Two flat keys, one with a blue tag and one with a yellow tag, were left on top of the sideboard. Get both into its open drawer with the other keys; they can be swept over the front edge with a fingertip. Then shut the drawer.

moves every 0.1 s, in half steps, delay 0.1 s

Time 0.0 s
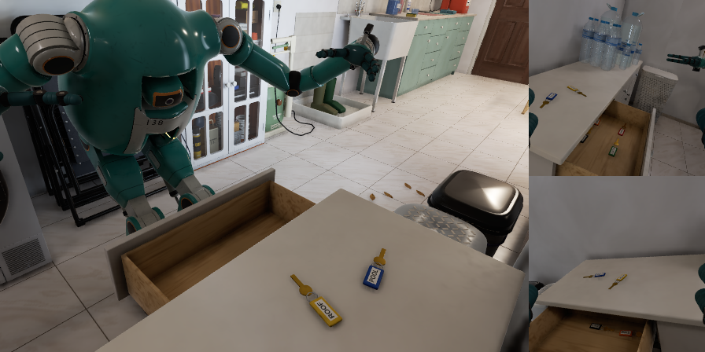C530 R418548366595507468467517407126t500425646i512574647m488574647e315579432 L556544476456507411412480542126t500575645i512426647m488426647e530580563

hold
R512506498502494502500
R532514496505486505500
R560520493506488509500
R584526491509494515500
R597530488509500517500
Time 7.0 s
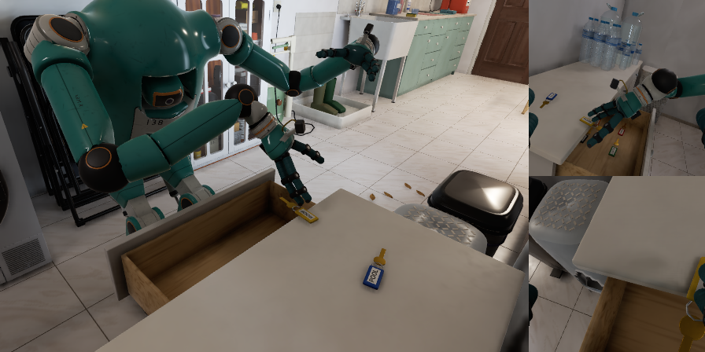C530 R532594413570569485462519409126t500425646i512574647m488573647e430579387 L556544476455507411412480543126t500575645i512426647m488426647e530580563

R554480427499508496500
R559486422497510494500
R561492420497510494500
R560496418499510494500
R560502418499510494500
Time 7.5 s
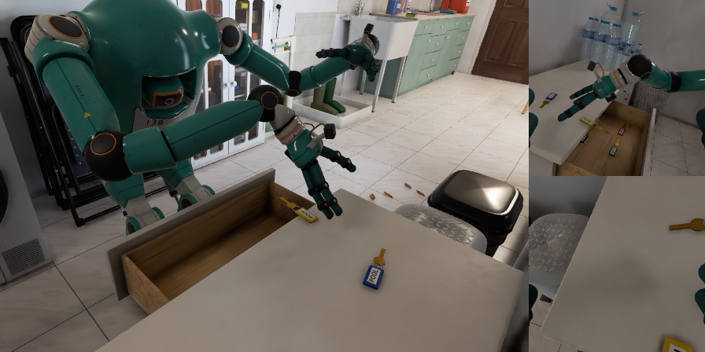C530 R546589393572566478456519412126t500425646i512574647m488573647e436571386 L556544476456507411412480542126t500575645i512426647m488426647e530580563

R560506418497510494500
R555512425497508494500
R547516435499506496500
R536518451500504498500
R524516465
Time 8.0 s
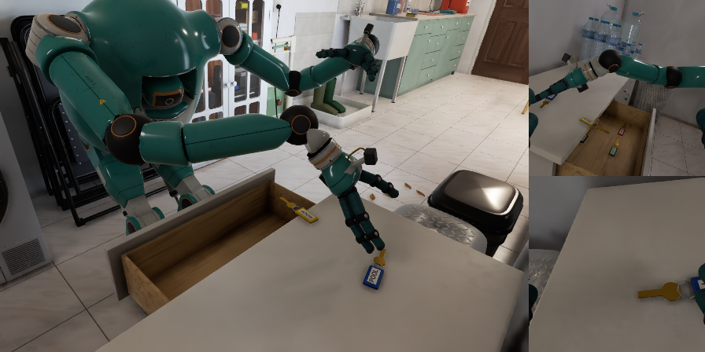C530 R561591372572564473450521416126t500425646i512574647m488573647e445564391 L556544476456507411412480542126t500575645i512426647m488426647e530580563

R511510484
R503502495
hold
hold
R498510500
R494518501
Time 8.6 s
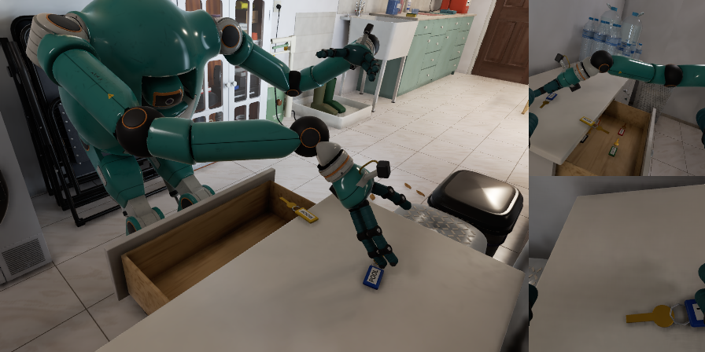C530 R564593367572563472449521416126t500425646i512574647m488573647e448562393 L556544476455507411412480542126t500575645i512426647m488426647e530580563

R494520503
R495516505
R491510516
R483504530500498502500
R474504545501496504500e474528492
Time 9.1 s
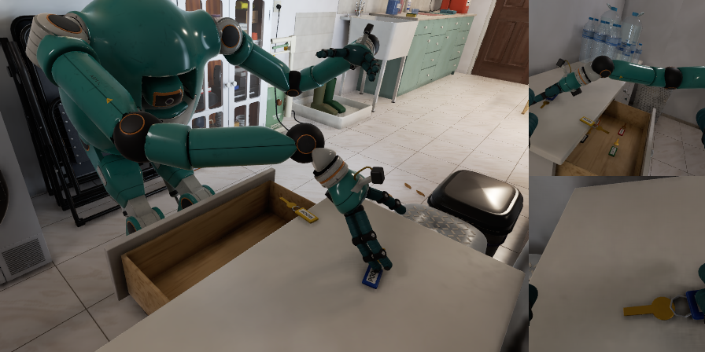C530 R562597369572563471449520416126t500425646i512574647m488574646e446565392 L556544476455507411412480543126t500575645i512426647m488426647e530580563

R464504559503494504500
R458502569503492504500
R452502574503492504500
R451502576503492504500
R449502576503492504500m500499501
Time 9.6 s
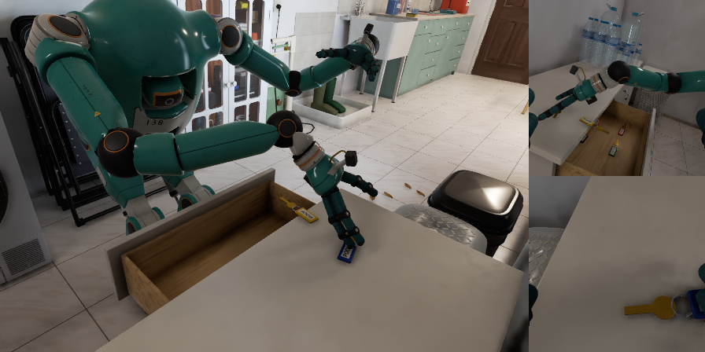C530 R553597385572565476454519413126t500425646i512574647m488574646e438573389 L556544476455507411412480543126t500575645i512426647m488426647e530580563

R446502575503492506500
R446502573503492506500
R452500562503494504500
R458500550503494504500
R464500539
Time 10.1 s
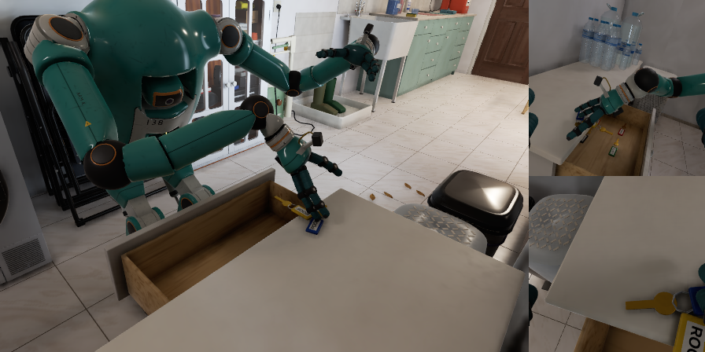C530 R539597405571568481459518410126t500425646i512574647m488574647e432578388 L556544476455507411412480543126t500575645i512426647m488426647e530580563

R469500532502496502500
R472500525
R475500521
R477502520
R478502522
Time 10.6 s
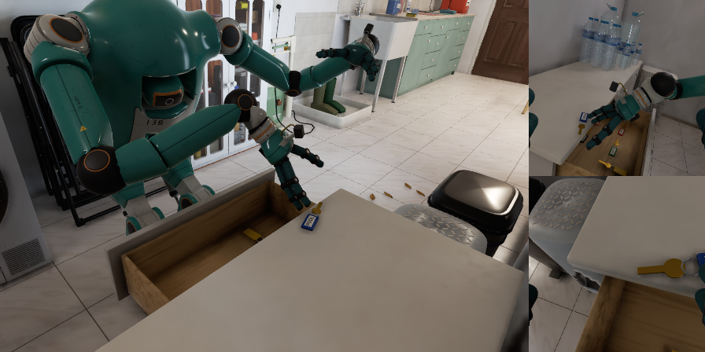C530 R531598414571569484462519410126t500425646i512574647m488574647e429581388 L556544476455507411412480543126t500575645i512426647m488426647e530580563

R466500535500492502500
R450498548500486502500e480516500
R436498560500482500500
R427496570500478500500
R420498573500476502500
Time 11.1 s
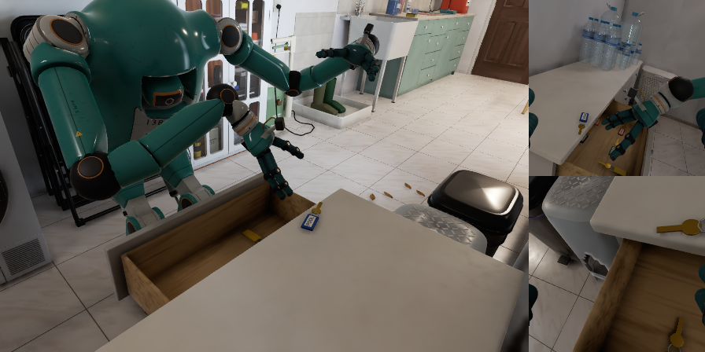C530 R520598426572569491470519407126t500425646i512574647m488574647e424584388 L556544476455507411412480543126t500575645i512426647m488426647e530580563

R418498574500476502500
R418498574503474504500
R418496574505470507500
R421494569509468519500
R425496567512464530500
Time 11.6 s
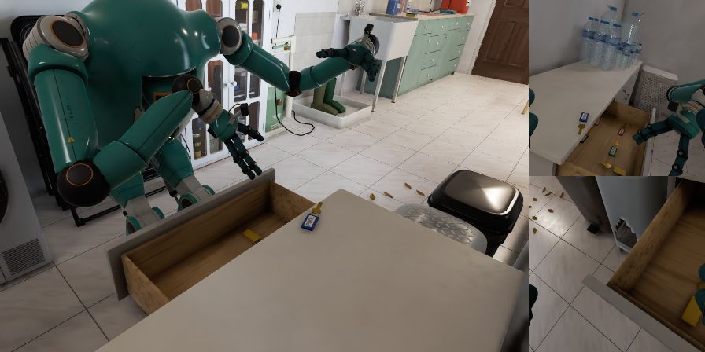C530 R498597447570571509493520402126t500425646i512574647m488574647e418588387 L556544476455507411412480543126t500575645i512426647m488426647e530580563

R428512562512458530500
R434534551512458522500
R452556529511468506500
R475568509508480488500
R488566500507490481500
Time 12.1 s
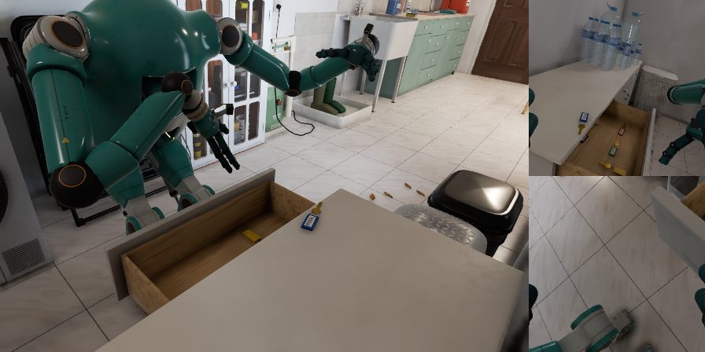C530 R480604462547580537520530407126t500425646i512574647m488574647e413589386 L556544476455507411412480543126t500575645i512426647m488426647e530580563

R491552497507496481500
R496530499504498487500
hold
hold
R500500498
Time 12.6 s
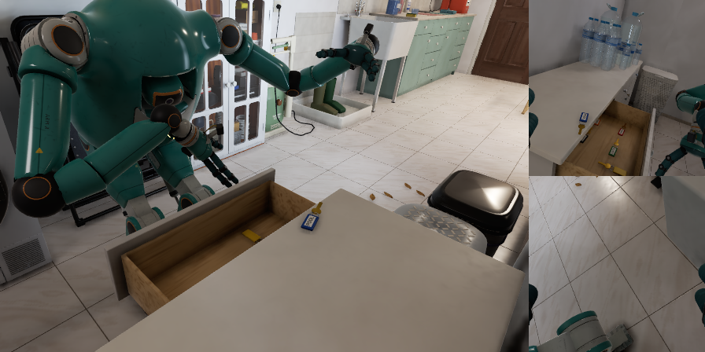C530 R478616462555572542530530410126t500425646i512574647m488574647e397594386 L556544476455507411412480542126t500575645i512426647m488426647e530580563

L497502496
L488510478506494501500
L477520453510488500500
L465528431516482499500
L458534416520478500500
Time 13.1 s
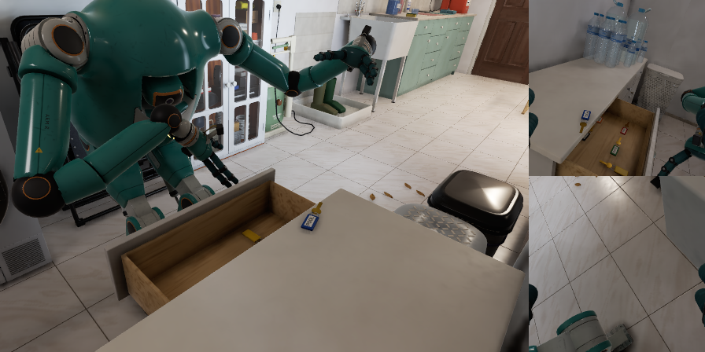C530 R478616462555572542530530409126t500425646i512574647m488574647e397594386 L554546471459511409410479538126t500575645i512426647m488426647e529581564

L456536413520478500500
L455536411520476500500
L457534410520476500500
L457536408520478500500e537462467
L459538408520476500500e539470446
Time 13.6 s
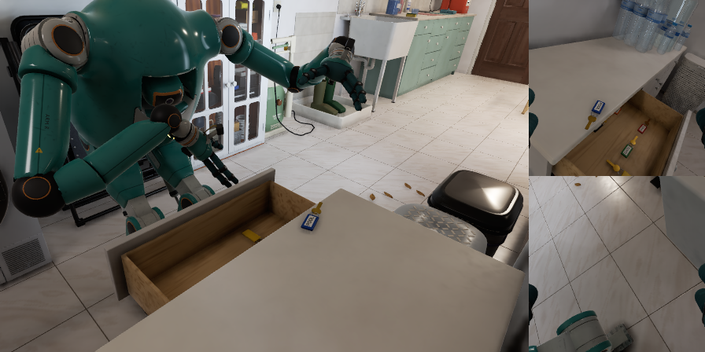C530 R478616462555573542530530409126t500425646i512574647m488574647e397594386 L542556447479529407405474514126t500575645i512426647m488426647e533575563

L461536409520476500500e537484422
L463536409522476500500e530500399
L465538407522476500500
L465540407520476500500
L465542407520476500500
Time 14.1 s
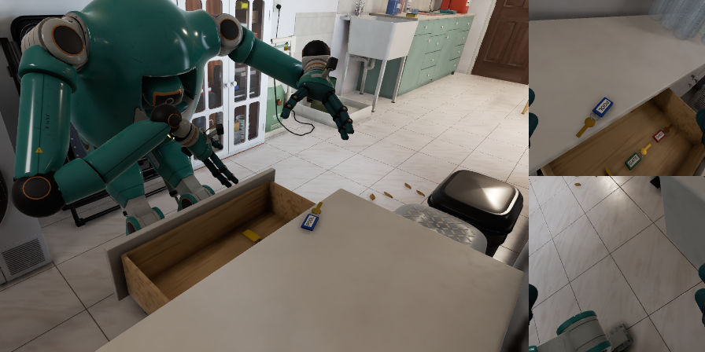C530 R478616462555573542530530409126t500425646i512574647m488574647e397594386 L532566422498547412404473488126t500575645i512426647m488426647e541572540

L467542408522476500500
L467544410522476500500
L469550410520476500500
L470554414520478500500
L472556426514486499500
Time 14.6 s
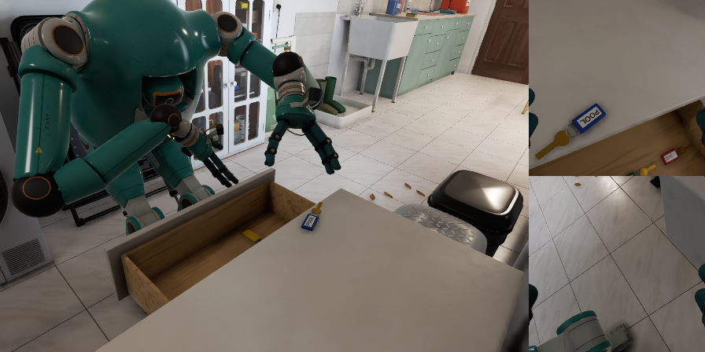C530 R478616462555573542530530409126t500425646i512574647m488574647e397594386 L523579397516563424410478462126t500575645i512426647m488426647e536575505

L475556440506492499500
L482550458502496500500
L487538474
L494522489
hold
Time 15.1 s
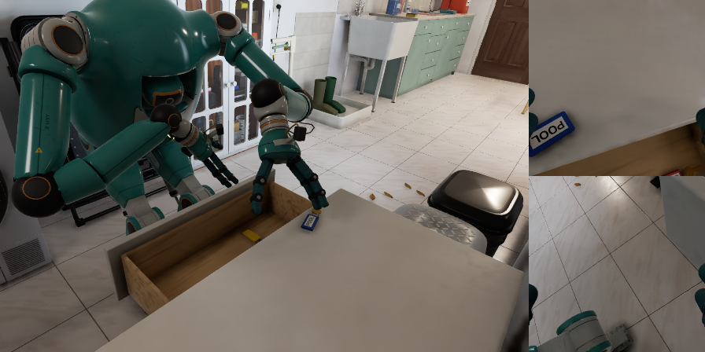C530 R478616462555573542530530409126t500425646i512574647m488574647e397594386 L517592383522568431413481454126t500575645i512426647m488426647e527577490

hold
hold
L500502502
L497504505
L495506505
L493508505
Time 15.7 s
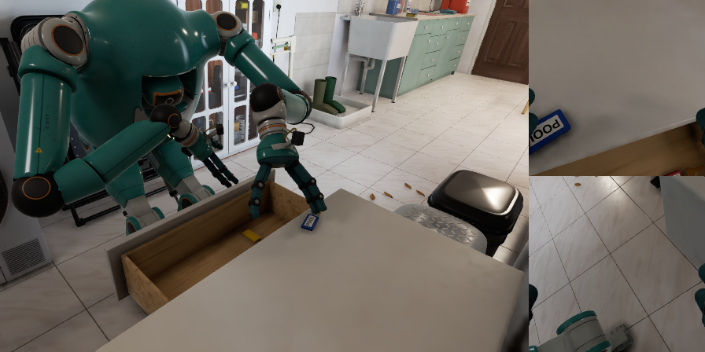C530 R478616462555572542530530409126t500425646i512574647m488574647e397594386 L516594383522568430413481454126t500575645i512426647m488426647e527578491

L493508505
L495508505
L498508502
L500510500
L500512500
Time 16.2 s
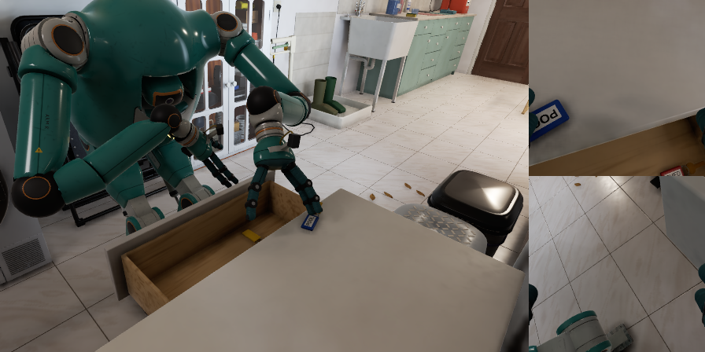C530 R478616462555572542530530409126t500425646i512574647m488574647e397594386 L515596384522568430413481454126t500575645i512426647m488426647e527580492

L500512500
L500512500
L500512500
L500500500
hold
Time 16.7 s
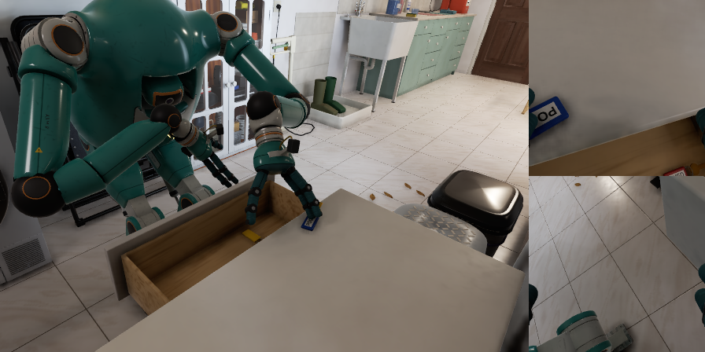C530 R478616462555572542530530409126t500425646i512574647m488574647e397594386 L515598384522568430413481454126t500575645i512426647m488426646e526581493

hold
hold
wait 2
L498504500
L496508503
L489508508502502502500
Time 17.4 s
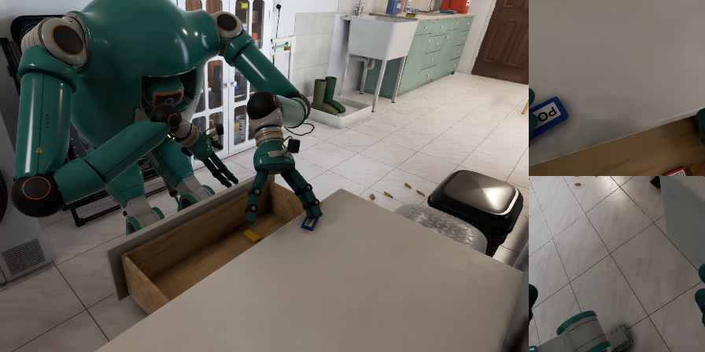C530 R478616462555572542530530409126t500425646i512574647m488574647e397594386 L515598384522568430413481454126t500575645i512426647m488426646e526581492

L484508515
L481506518500502502500
L479506520501502504500m500502501
L476508523501502504500
L472508525
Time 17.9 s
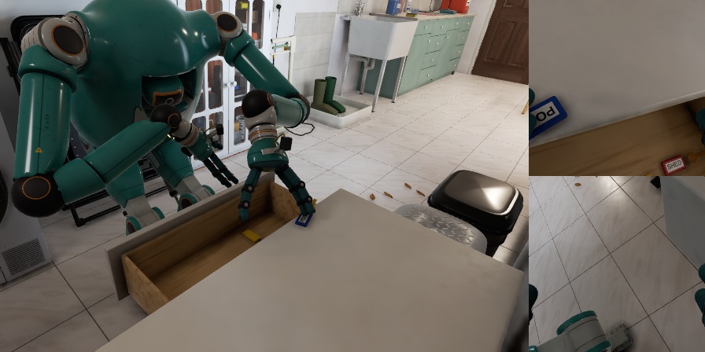C530 R478616462555572542530530409126t500425646i512574647m488574647e397594386 L511598387521569430412482456126t500575645i512426647m488425646e526582494

L470510526m500503501
L476510525
L496488521500500502500m500501500
L516472520m500499500
L521470513
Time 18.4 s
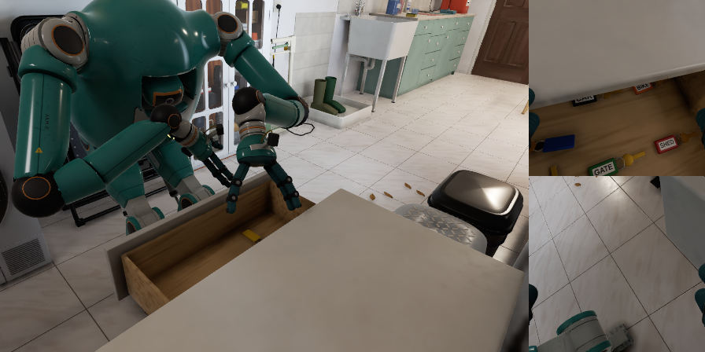C530 R478616462555572542530530409126t500425646i512574647m488574647e397594386 L506599394520569431412482456126t500575645i512426647m488427647e527584497

L518476509
L511486506
hold
hold
hold
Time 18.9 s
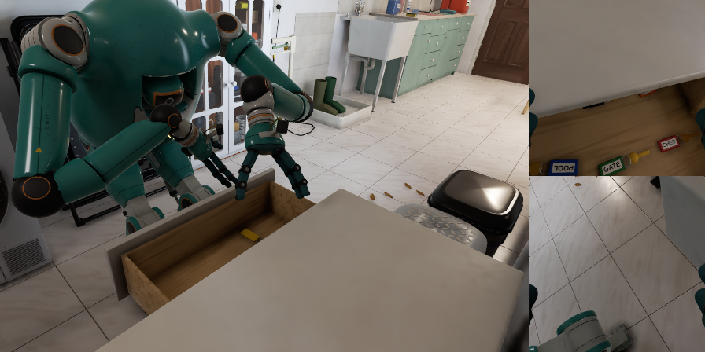C530 R478616462555572542530530409126t500425646i512574647m488574647e397594386 L509594396520569431412481456126t500575646i512426647m488426647e530581499

R519502491498508498500 L516480507500496500500
R537502481498516498500 L536458518500494500500
R552504474496522499500 L558444530502490500500
R565506466493528497500 L572440538502488500500
R583504454491534496500 L581444542502488502500e531472535
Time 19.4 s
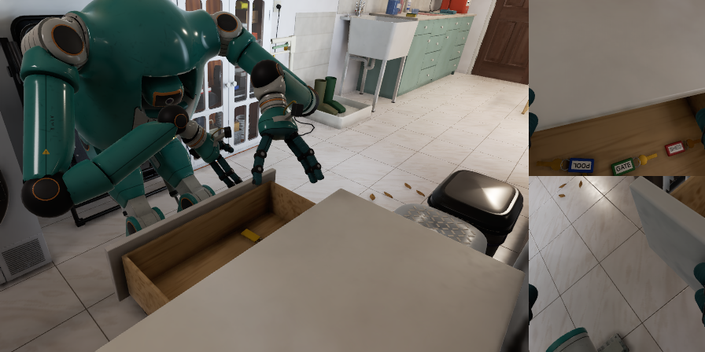C530 R486616457560573533518528406126t500425646i512569648m488574647e400596388 L519584401524570432415482451126t500575646i512426647m488426647e533577501

R596504446491538496500i500506498 L585450545502488502500
R599504439494532499500i500507497 L581460542500490500500
R596502434497524505500i500508497 L574466539500490500500
R595504432494522503500i500508497 L559476534
R593506432494524499500i500509497 L543482525
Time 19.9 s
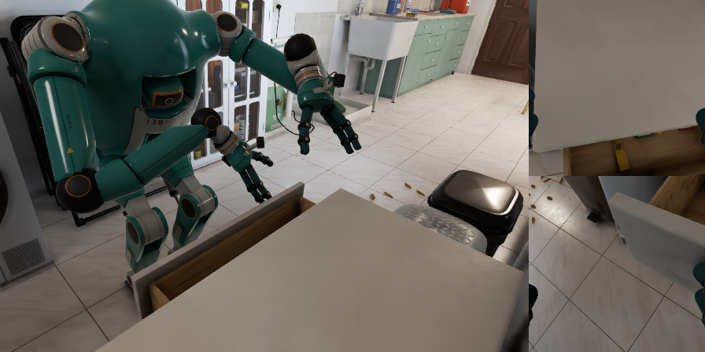C530 R511617441566574511490523403126t500425646i512570648m488574647e413596394 L540572413530570436420481442126t500575646i512426647m488426647e541569512

R586506438493524493500i500509497 L525490514
R573506444492520487500i500509496
R557504455494512491500
R542500462
R528500475
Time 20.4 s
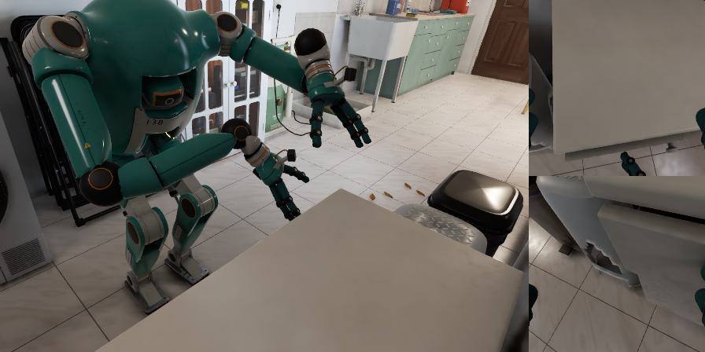C530 R530618425571571495475519405126t500425646i512576646m488574647e423593397 L545571415530571436421481442126t500575646i512426647m488426647e543567516

R519500480
R514500487
R512500490i500503499
R509500492i500502499
hold
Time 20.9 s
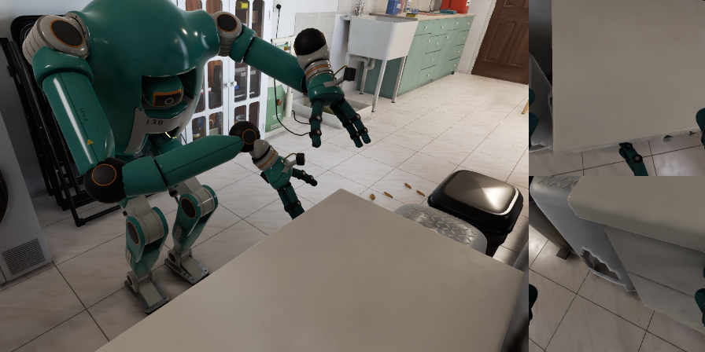C530 R534618422570571495474519405126t500425645i512576645m488574647e426591396 L544571415530570436420481442126t500575646i512426647m488426647e543567516

Ri500502500
Ri500502500
Ri500501500
hold
L502502500
Ri500501499 L504504499
hold
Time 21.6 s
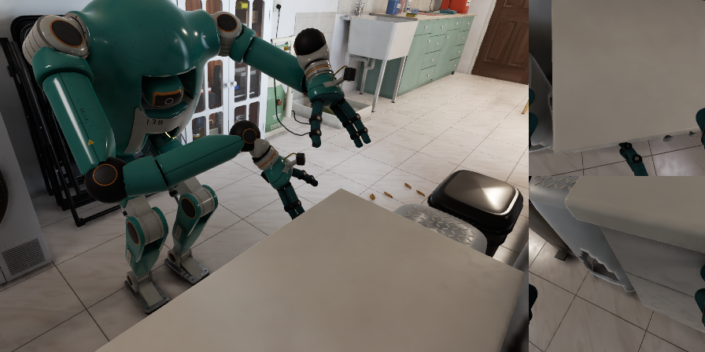C530 R534618422570571494472519406126t500425645i512575646m488574647e426591396 L544571415530570436420481442126t500575646i512426647m488426647e543567516

hold
hold
R482496513500488500500i500501500
R459490532502486502500i500500501
R440480551500494502500i500499501
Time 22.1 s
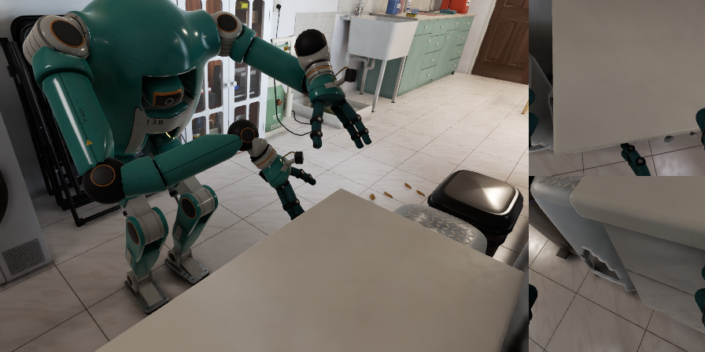C530 R532617423570571496476519405126t500425645i512576646m488574647e425591396 L545571415530571436421481442126t500575646i512426647m488426647e543567516

R434464561498502498500i500498501
R437450558
R444442551500502498500
R458446538
R470456526
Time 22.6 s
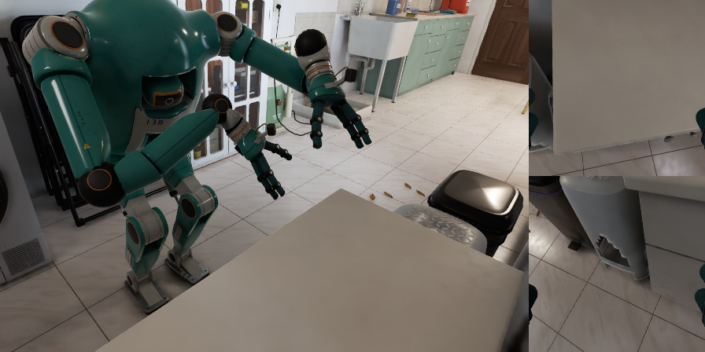C530 R516605438571570495475519405126t500425645i512575647m488574647e422594397 L545571415530571436420481442126t500575646i512426647m488426647e543567516

R484476513
hold
hold
hold
hold
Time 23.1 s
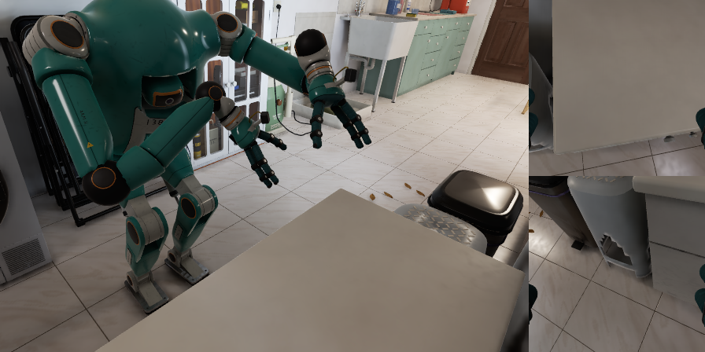C530 R513601441571570495475519405126t500425645i512575647m488574647e424593397 L545571415530571436421481442126t500575646i512426647m488426647e543567516

hold
hold
hold
hold
hold
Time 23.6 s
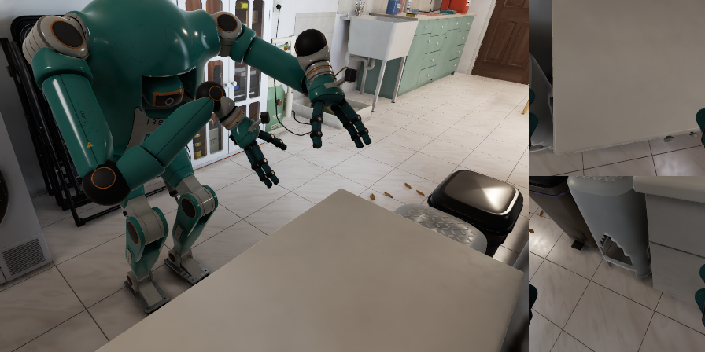C530 R513601441571570495475519405126t500425645i512575647m488574647e424593397 L545571415530571436421481442126t500575646i512426647m488426647e543567516

done
